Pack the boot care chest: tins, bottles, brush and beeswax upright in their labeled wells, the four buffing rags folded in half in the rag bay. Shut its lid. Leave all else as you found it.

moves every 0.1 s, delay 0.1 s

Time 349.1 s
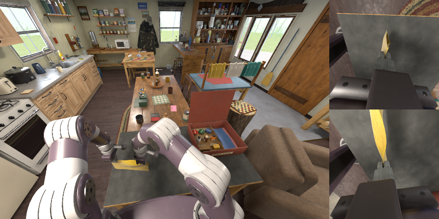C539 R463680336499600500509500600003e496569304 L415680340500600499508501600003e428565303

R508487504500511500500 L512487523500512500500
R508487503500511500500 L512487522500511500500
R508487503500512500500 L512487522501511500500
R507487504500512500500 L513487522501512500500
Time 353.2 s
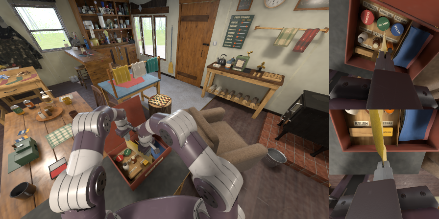C539 R470665341499600500554501584003e503560301 L429665367500600499555501584003e437567310

B525468449
B521474458
B516480468
B510487479
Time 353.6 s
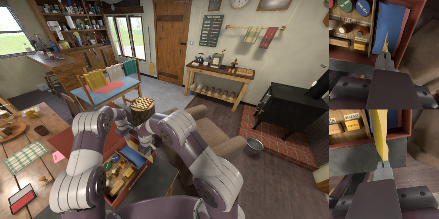C539 R470665341499600500554501584003e503560301 L429665367500600499555501584003e436567310

B505494490
L498498497501500499500
hold
hold
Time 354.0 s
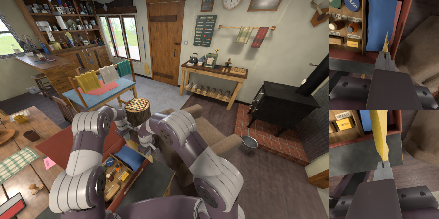C539 R470665341499600500554500584003e504561302 L429664368500600499555500584003e437567311

hold
L502500501
hold
hold
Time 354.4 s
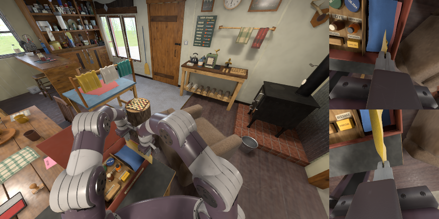C539 R470665342499600500555501584003e504561302 L429665368500600499555500584003e437567311

hold
hold
hold
hold
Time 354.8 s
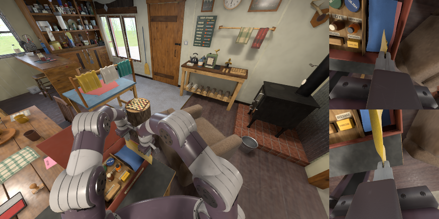C539 R470665342499600500554500584003e504561302 L429665368500600499555500584003e437567312

hold
hold
hold
hold
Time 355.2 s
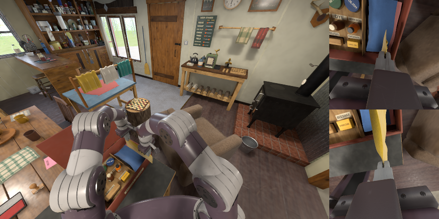C539 R470665342499600500554500584003e504561302 L429665368500600499555500584003e437567312

hold
hold
hold
hold
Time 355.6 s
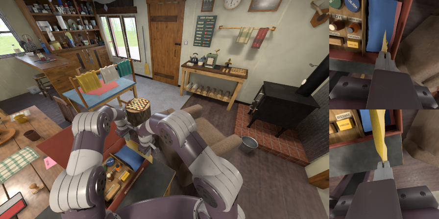C539 R470665342499600500554500584003e504561302 L429665368500600499555500584003e437567312

hold
hold
hold
hold
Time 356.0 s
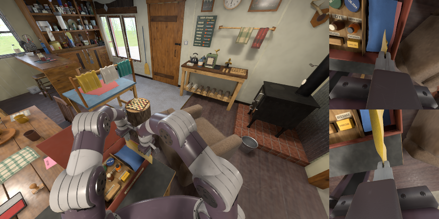C539 R470665342499600500554500584003e504561302 L429665368500600499555500584003e437567312

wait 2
R499499499 L499499499
R496500500 L496500500
R492501501 L491500500501499501500
R488501501500499500500 L487501501
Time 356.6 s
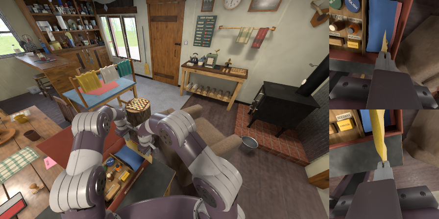C539 R468665342499600500554500584003e502562303 L428665368500600500555500584003e436568312

R484501501 L483502501501499502500
R480502502500499500500 L479503501501499503500
R479503503500499500500 L477502501502499503500
R479503503501498501500 L476502502502499502500
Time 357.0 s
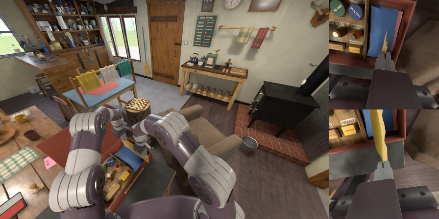C539 R461666343500600499553500585003e498566304 L420666369497600501553501585003e432569312

R479502503 L477502502502499502500
R479502502500499500500 L477503502502498503500
R479503502500499500500 L477503502501498503500
R479503503 L477502502501499503500
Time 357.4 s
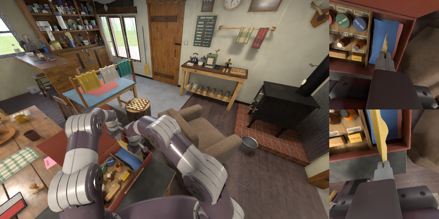C539 R452668345500600500551500586003e492571306 L409668370494600503551500586003e428571313

R483502502500499500500 L481501502502499503500
R487502501 L485501501
R492501500500499501500 L491500500
R496500500 L495499500
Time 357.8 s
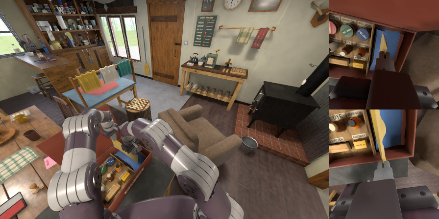C539 R445669346500600500550500586003e488575307 L402669371492600505550500587003e425573313

hold
hold
L501499499
hold
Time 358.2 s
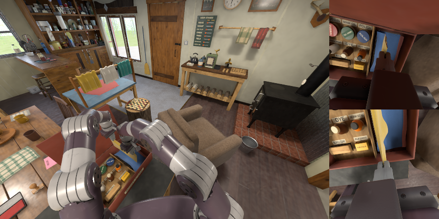C539 R443669346500600500550500587003e488575307 L401669371492600505550500587003e425573313

hold
hold
hold
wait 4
R501501498 L500500499
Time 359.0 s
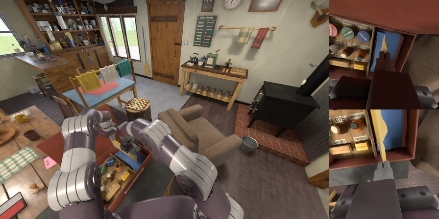C539 R444669346500600500550500587003e488575307 L401669371492600505550500587003e425573313

R500502497 L500502498
R500505496 L499506496501500501500
R500508495 L499508495
R499512493 L498511494
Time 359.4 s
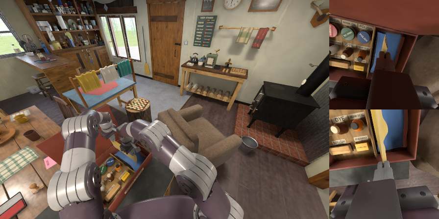C539 R443672345500600500550500587003e487576307 L400672370491599505550500587003e424573313

R498514492 L497514493
R497516493500500499500 L497516493
R498516493 L497516494500499501500
R500517495 L498516496
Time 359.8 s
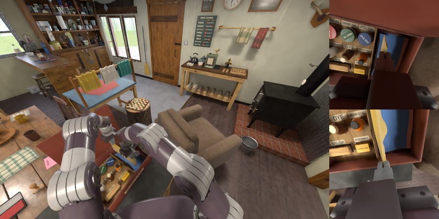C539 R441678343501600500550500587003e485580307 L399679367491599505550500587003e423576314

R501517496 L499516497
R501518497 L500517498
R501518498 L501517499
R503517500 L502516501
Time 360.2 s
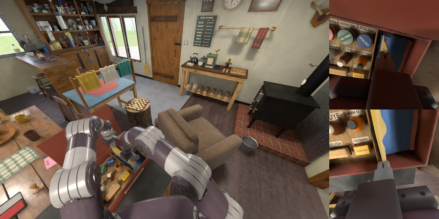C539 R441686342501600500550500587003e483585308 L398686367491599505549500587003e422581316

R504516503 L503516503
R506516506 L505514507
R507514508 L506513509
R508513510 L507512510
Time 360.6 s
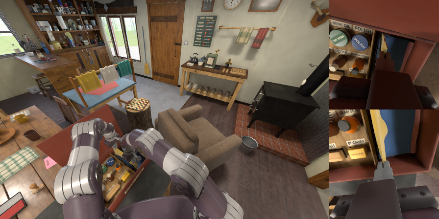C539 R443693345500600500550500587003e482590310 L400693369491599505549500587003e422587320

R509512510 L508512510
R509512510 L508511511
R509512510 L508511511
R509512510 L508511510
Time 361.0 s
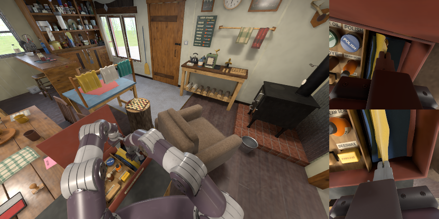C539 R446698349500600500550500587003e483595314 L403699374491599505549500587003e424593323

R508512510 L508512510
R508513511 L507512510
R508513511 L507512510
R508512510 L507512510
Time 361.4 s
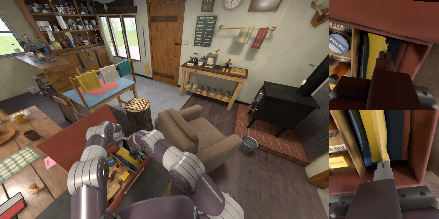C539 R448704354501600500550500587003e484600317 L406704379490599505549500587003e426600326

R508513510 L508513510
R508513510 L507512510
R508512509 L507512509
R507510508 L506510507
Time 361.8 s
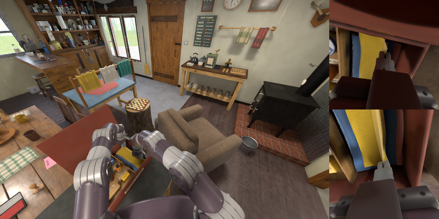C539 R451710358501600500550500587003e486606320 L408710383491599505549501587003e427608328

R506508506 L505507506
R504505504 L504505504
R503503502 L503503502
hold
